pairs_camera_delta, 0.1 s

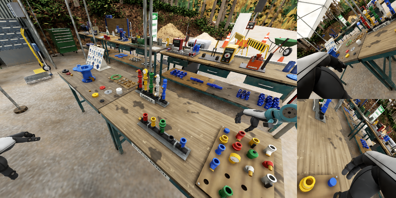R 511 143 594, -1 79 62, -11 -61 78, 42, tips 15 18 125, 24 75 125, 6 75 125. L -431 198 383, -1 60 80, 3 80 -60, 96, tips 15 12 123, 21 -106 124, 4 -106 125. Base. Head -8 38. Camera 620, 0 -79 -61

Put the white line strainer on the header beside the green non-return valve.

R: position x=+51 y=+25 z=-9 rotation rx=-0.6 ry=+1.1 rz=+0.4 thumb thumb_x=+0 thumb_y=+0 thumb_z=+0 index index_x=+0 index_y=+0 index_z=+0 middle middle_x=+0 middle_y=+0 middle_z=+0 | L: rotation rx=+0.0 ry=+0.0 rz=+0.0 | base forward=+0 left=+0 turn_left=+0.0 | head pan=+0.1 tilt=+0.0
